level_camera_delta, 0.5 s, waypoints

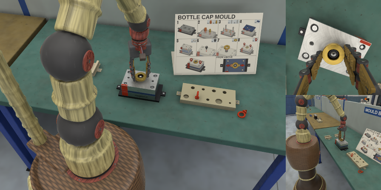R -25 832 871, 0 100 -1, -98 0 -20, 50. Base. Camera 1807, -1 75 67, 100 2 0

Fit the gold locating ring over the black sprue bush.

R500512500500500500491 B500500500
